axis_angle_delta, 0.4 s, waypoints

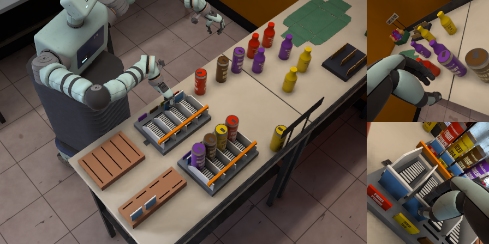R 518 -4 67, -1 2 -100, 97 -25 -1, 0, tips 14 34 104, 19 46 105, 4 45 103. L 551 342 213, 0 0 -100, -83 -56 0, 23, tips 13 -22 104, 20 -57 105, 5 -57 105. Base. Camera 1129 -915 1511, -29 49 -82, 86 51 0

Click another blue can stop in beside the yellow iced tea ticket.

right position: 0.0 0.0 -0.4; rotation: 0.48 0.57 -0.67 0.1; gripper: 0.0; thumb: 0.1 1.5 -0.6; index: -0.1 -0.7 -0.3; middle: 0.0 -0.6 -0.3
left position: 0.0 0.0 0.0; rotation: 0.28 -0.55 -0.79 0.1; gripper: 2.3; thumb: 0.0 0.1 0.0; index: 0.0 0.0 0.0; middle: -0.1 0.0 0.0
base: 0.0 0.0 0.0
